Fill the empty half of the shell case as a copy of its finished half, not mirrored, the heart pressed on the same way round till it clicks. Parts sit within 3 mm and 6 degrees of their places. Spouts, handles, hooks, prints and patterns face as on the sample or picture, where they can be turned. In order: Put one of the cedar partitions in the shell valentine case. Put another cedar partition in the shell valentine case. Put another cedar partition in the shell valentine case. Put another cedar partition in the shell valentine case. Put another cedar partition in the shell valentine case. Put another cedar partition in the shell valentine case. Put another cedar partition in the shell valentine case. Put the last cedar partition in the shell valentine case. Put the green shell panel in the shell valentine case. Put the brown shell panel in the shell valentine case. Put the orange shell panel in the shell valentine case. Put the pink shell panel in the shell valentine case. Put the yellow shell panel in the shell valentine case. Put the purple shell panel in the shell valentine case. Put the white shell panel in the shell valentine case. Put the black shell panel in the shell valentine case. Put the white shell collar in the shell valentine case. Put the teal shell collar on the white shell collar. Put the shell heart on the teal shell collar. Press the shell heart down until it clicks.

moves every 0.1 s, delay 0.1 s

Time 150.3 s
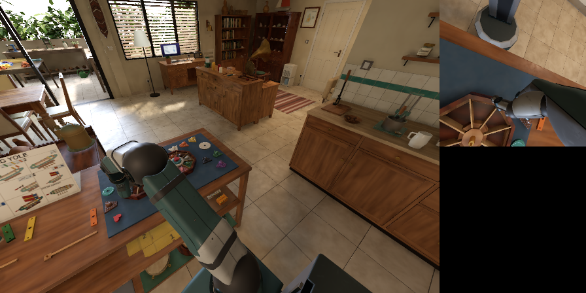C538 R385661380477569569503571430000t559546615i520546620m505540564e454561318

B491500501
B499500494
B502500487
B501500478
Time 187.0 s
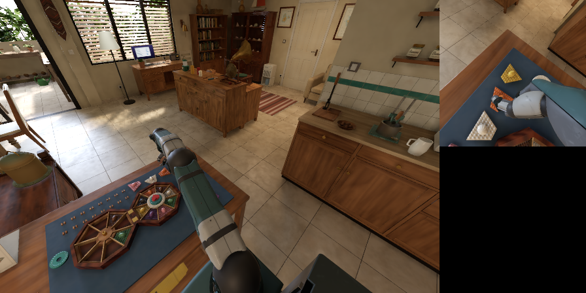C538 R409669426448580470561559552000t558546615i520545619m505540564e465590349

R501519501
R500511500
R500505500
hold
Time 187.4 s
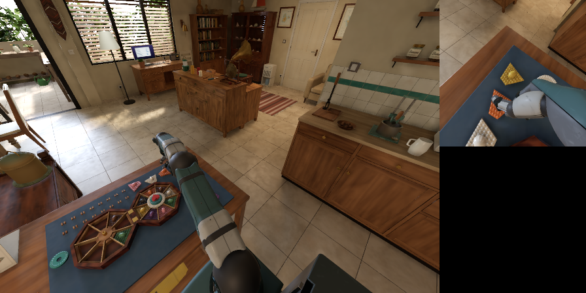C538 R411677428447580473562559551000t558546615i520545619m505540564e465594350

R500500500
hold
R500500500
R500503500
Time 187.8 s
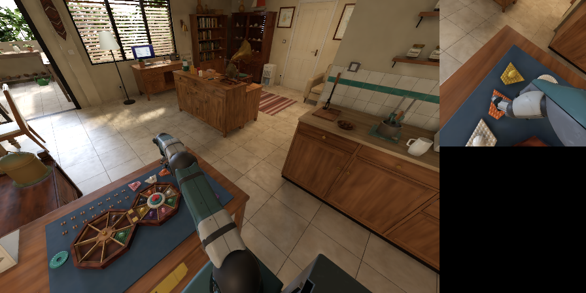C538 R410677428447580473562559551000t558546615i520545619m505540564e465595350

R500507500
R501512499
R501516499
R501518500
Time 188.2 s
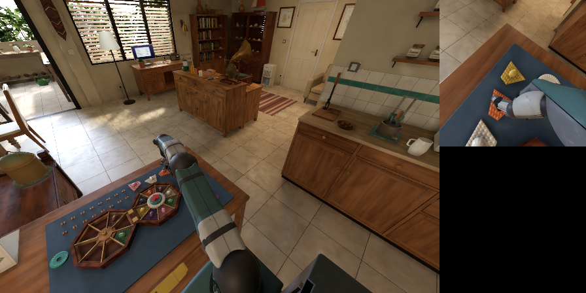C538 R410680428447580473562559551000t558546615i520545619m505540564e465596351

R500518500
R500515500
R500511500
R500508500
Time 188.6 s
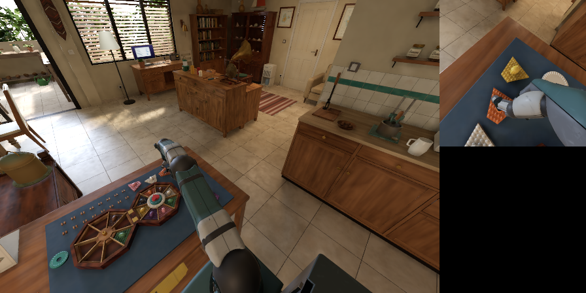C538 R411687428447580472562559551000t558546615i520545619m505540564e465600351

R499505501
hold
R498501501i501503502
Ri502505503
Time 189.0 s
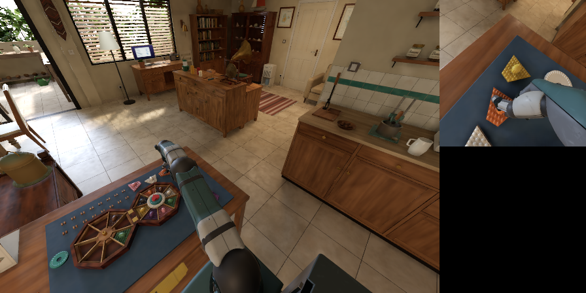C538 R410689428447580473562559551000t558546615i520543618m505540564e465602352

Ri502507504
Ri502509505
Ri501510505
Ri499511505
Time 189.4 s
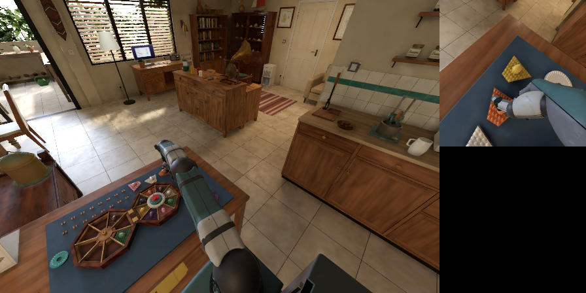C538 R410689429447580473562559552000t558546615i521544619m505540564e464602352

Ri498511504
Rt501497500i500504501
Ri501501500
hold
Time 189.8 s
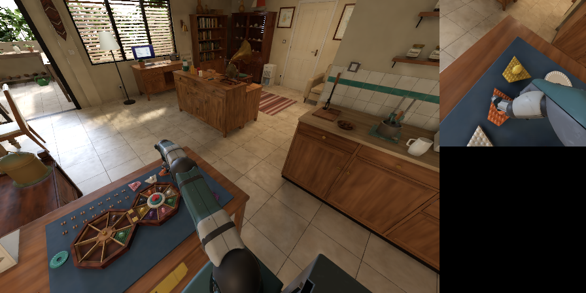C538 R410688429446580473562559552000t559546615i520546620m505540564e464602352

Rt500499500
Rt500501500i500503502
hold
Ri500502501
Rt494503502i500504502
hold
Rt494502502
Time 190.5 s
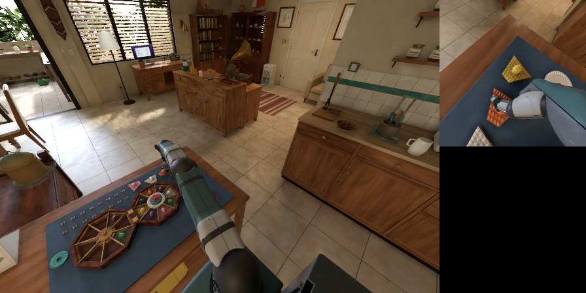C538 R410689429447580473562559552000t559544615i520544619m505540564e464603352

Rt494500502
Rt494497503
hold
Rt494497503
Rt494497503
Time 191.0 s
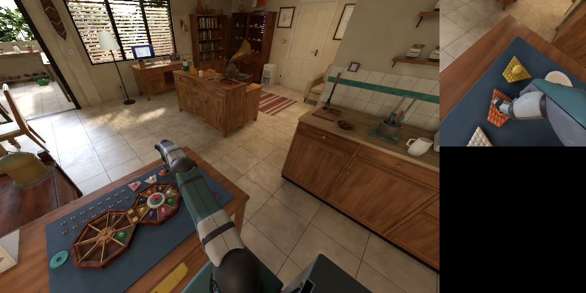C538 R410689429446580473562559552000t553545618i520544619m505540564e465603352

hold
Rt495497502
hold
hold
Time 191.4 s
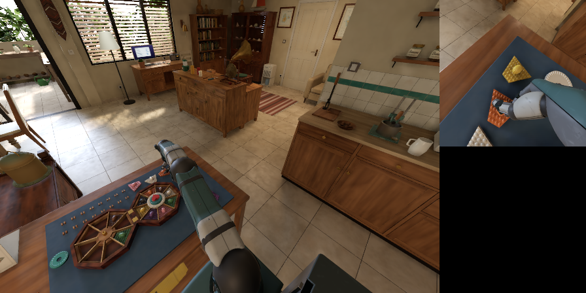C538 R410689429446580473562559551000t552544618i520544619m505540564e464603352

hold
R500501499
R500500499
R500497499
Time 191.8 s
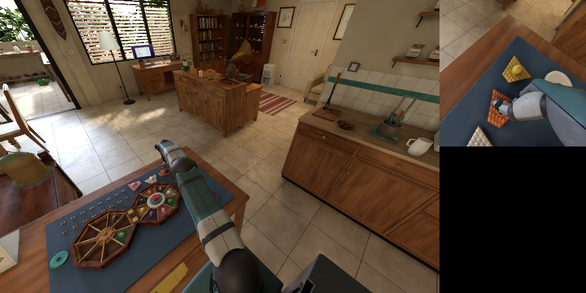C538 R410689429446580473562559551000t552543618i520544619m505540564e465603352

R500493499
R500489500
R500486500
R500485501
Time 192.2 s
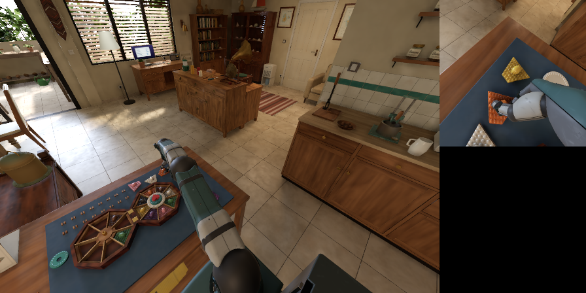C538 R410686428447580472562559551000t551541619i520549622m505540564e465601352

R500487500
R500492500
hold
hold
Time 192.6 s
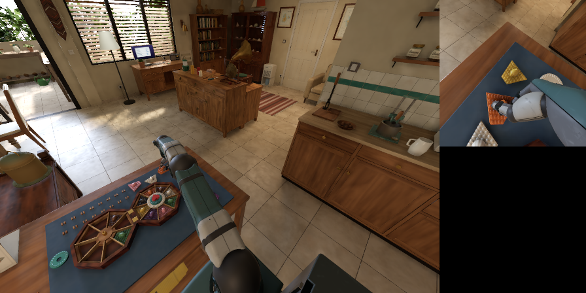C538 R410681428447580473562559551000t550540620i520549622m505540564e465598351

hold
R500497500
R500491500
R500480500
R498471497500499500500
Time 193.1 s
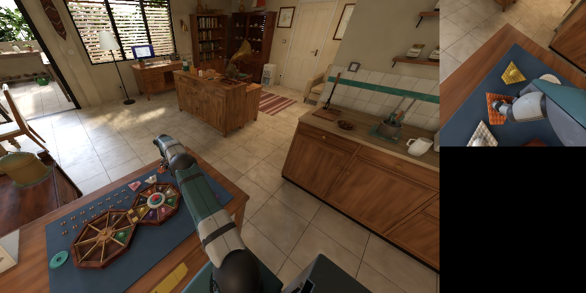C538 R410680428447580473562559551000t550540620i520549622m505540564e465597351

R492468489500495500500
R485472478500491499500
R475482463500485499500
R467492451501480499500
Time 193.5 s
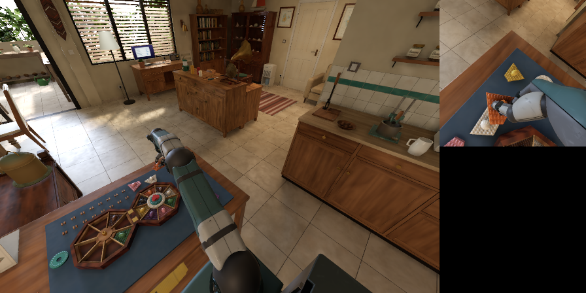C538 R406667422450580468558559557000t550540620i520549622m505540564e464588348

R462498444501476499500
R460500442501475499500
R461501441501474499500
R461500441501475499500
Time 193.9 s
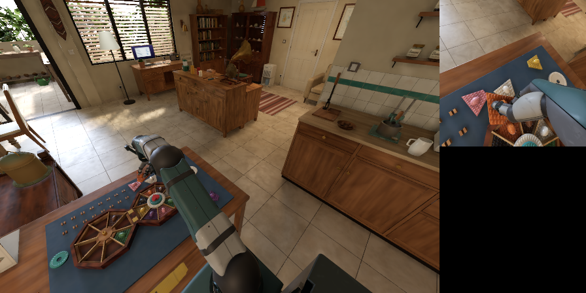C538 R391666399464582455536557574000t550540620i520549622m505540564e458578338

R462500441501475499500
R462500442501475498500
R463501443501474498500
R462500443501474499500
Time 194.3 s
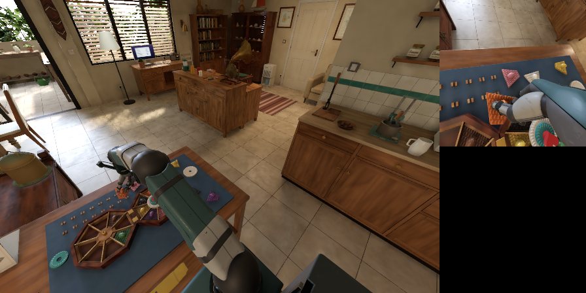C538 R376666375483583446508556583000t550540620i520549622m505540564e450574328

R464500445501475499500
R468500449501477499500
R475502461501483500500
R483505474501489500500
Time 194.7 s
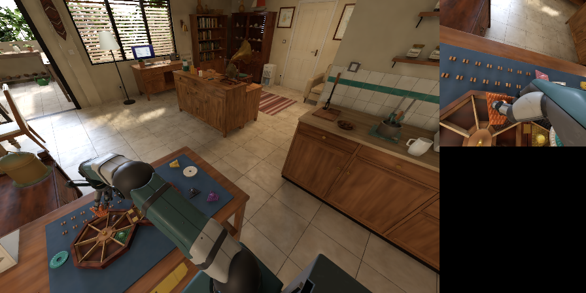C538 R363667353504583445480554582000t550540620i520549622m505540564e442576318

R491512487500494500500
R497518495
R499517499
R500511500
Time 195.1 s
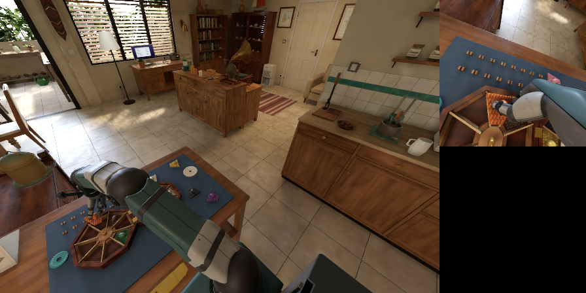C538 R359671349508584446474554580000t550540620i520549622m505540564e439579316

R500505501
hold
hold
hold
R501504500
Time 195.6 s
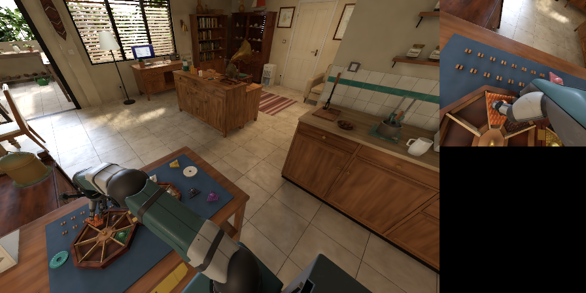C538 R359674349508584446474554580000t550540620i520549622m505540564e438581316

R501508501500501500500
R501512502
R500512501
R501511500
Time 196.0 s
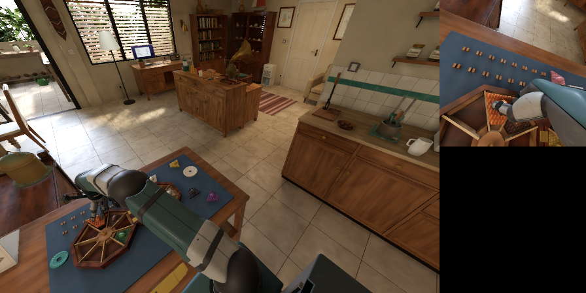C538 R360678349507584446475554580000t550540620i520549622m505540564e438582316

R501509499
R502506498
R502504498
R501503499
